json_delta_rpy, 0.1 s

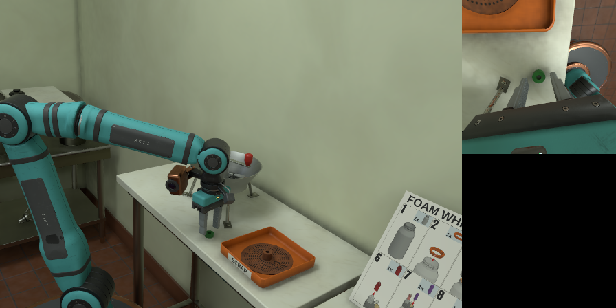R 407 -135 31, 0 0 -100, -86 -50 0, 45. Camera 67 -1234 725, 31 88 -37, 95 -30 7

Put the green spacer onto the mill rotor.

{"arm": {"position": {"x": 0.7, "y": 0.2, "z": -5.1}}}
